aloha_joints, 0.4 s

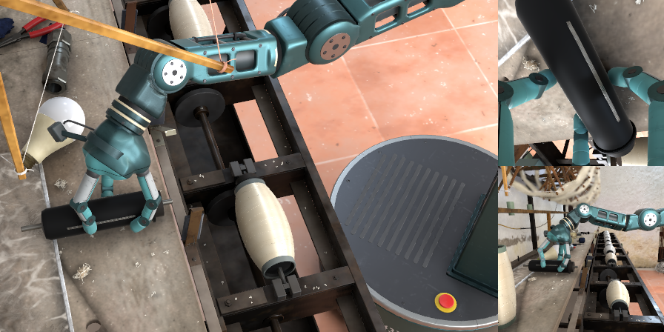R joints -56 76 30 26 -51 162, 422 646 814, -6 36 -93, -31 -89 -32, 61, tips 0 -37 153, 35 20 153, -33 19 153. Torso joints 386. Camera -41 1169 1857, 25 -54 -80, -88 -47 4
[-0.981, 1.322, 0.517, 0.458, -0.890, 2.820, 0.41, 0.000, -0.037, 0.153, 0.035, 0.020, 0.153, -0.033, 0.019, 0.153, 0.386]

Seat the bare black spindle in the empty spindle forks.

[-0.981, 1.320, 0.522, 0.458, -0.892, 2.821, 0.27, 0.000, -0.025, 0.148, 0.016, 0.009, 0.146, -0.018, 0.013, 0.148, 0.386]
